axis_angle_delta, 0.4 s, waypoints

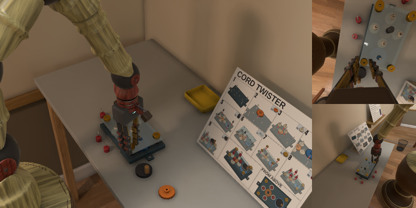R 444 142 70, 1 0 -100, 94 34 1, 32. Base. Camera 42 -740 1034, 38 67 -64, 87 -50 -1

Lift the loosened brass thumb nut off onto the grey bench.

position: -0.1 0.0 0.0; rotation: 0.01 0.00 -1.00 50.2
base: 0.0 0.0 0.0
